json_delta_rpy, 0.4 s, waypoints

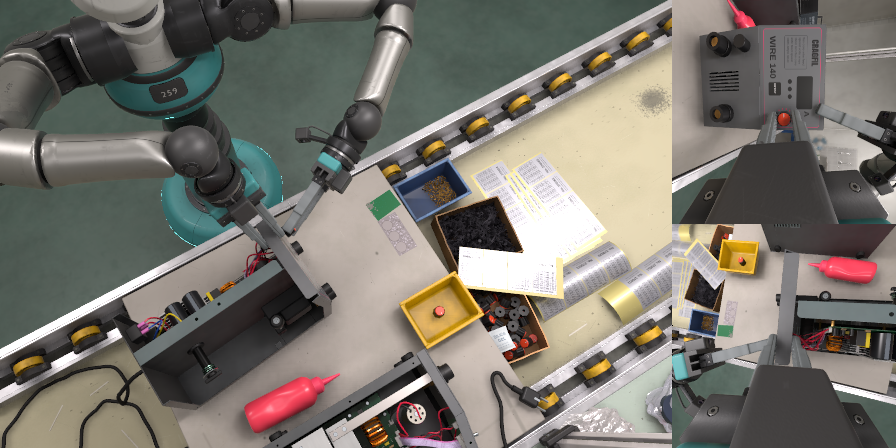R 431 84 305, 33 26 -91, 25 -95 -19, 21. L 409 126 250, 55 -80 -22, 14 -17 98, 21. Camera 748 79 1179, -32 12 -94, 36 93 0

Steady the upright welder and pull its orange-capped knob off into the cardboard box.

{"right": {"position": {"x": 1.5, "y": -3.5, "z": 0.0}, "rotation": {"roll": -0.6, "pitch": 0.4, "yaw": -0.4}, "grip": 0.00}, "left": {"position": {"x": -4.0, "y": 18.6, "z": 5.4}, "rotation": {"roll": -0.2, "pitch": -0.3, "yaw": 0.1}, "grip": 0.00}}
